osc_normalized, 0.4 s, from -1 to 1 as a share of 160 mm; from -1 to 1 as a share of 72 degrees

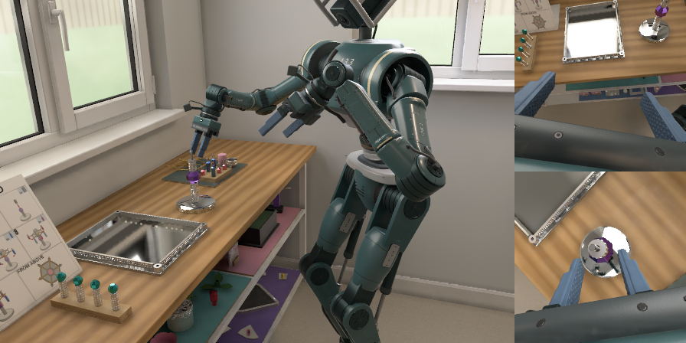R 517 -247 193, 44 15 -89, 31 -95 -1, 44. L 388 194 356, 59 -43 -68, -76 -60 -27, 110. Base. Camera 792 1293 660, -29 -90 -33, -95 31 -3

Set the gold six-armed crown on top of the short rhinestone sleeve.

[-0.197, -0.375, -0.053, -0.007, 0.032, -0.113, 0.15, 0.000, 0.000, 0.000, 0.000, 0.000, 0.000, -1.00, 0.000, 0.000, 0.000]
